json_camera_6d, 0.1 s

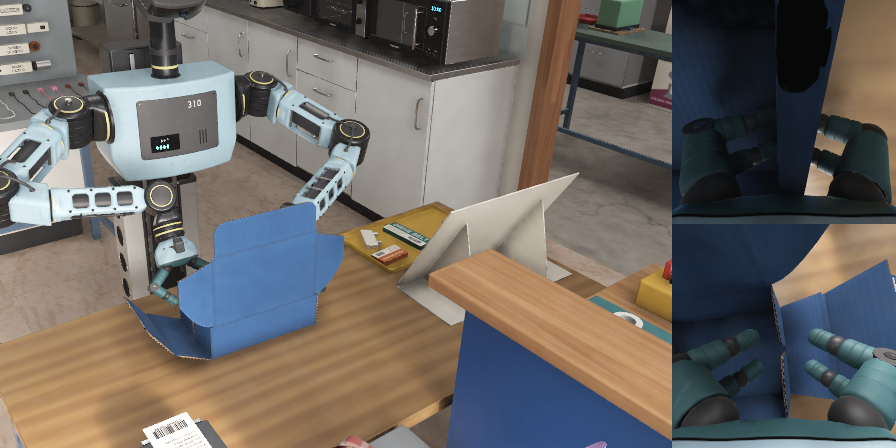R -298 159 1411, 29 96 -3, -89 26 -37, 43, tips 19 -30 114, 19 30 114, -19 30 114, -19 -30 114. L -91 188 1582, -2 89 45, 83 -23 50, 7, tips 19 13 109, 19 -10 109, -19 -11 108, -19 13 108. Base. Camera 890, 3 -89 -45
{"right": {"position": [-0.298, 0.159, 1.411], "rotation": [0.343, -0.133, -0.930, -0.893, 0.260, -0.366], "gripper": 0.043, "thumb": [0.019, -0.030, 0.114], "index": [0.019, 0.030, 0.114], "middle": [-0.019, 0.030, 0.114], "ring": [-0.019, -0.030, 0.114]}, "left": {"position": [-0.091, 0.188, 1.582], "rotation": [-0.553, -0.387, 0.738, 0.833, -0.232, 0.503], "gripper": 0.007, "thumb": [0.019, 0.013, 0.109], "index": [0.019, -0.010, 0.109], "middle": [-0.019, -0.011, 0.108], "ring": [-0.019, 0.013, 0.108]}, "base": [0.000, 0.000, 0.000]}

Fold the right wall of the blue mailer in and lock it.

{"right": {"position": [-0.327, 0.131, 1.400], "rotation": [0.016, 0.141, -0.990, -0.979, 0.203, 0.013], "gripper": 0.044, "thumb": [0.019, -0.030, 0.114], "index": [0.019, 0.030, 0.114], "middle": [-0.019, 0.030, 0.114], "ring": [-0.019, -0.031, 0.114]}, "left": {"position": [-0.091, 0.190, 1.584], "rotation": [-0.554, -0.389, 0.736, 0.832, -0.231, 0.504], "gripper": 0.006, "thumb": [0.019, 0.012, 0.108], "index": [0.019, -0.010, 0.109], "middle": [-0.019, -0.010, 0.108], "ring": [-0.019, 0.012, 0.108]}, "base": [0.000, 0.000, 0.000]}
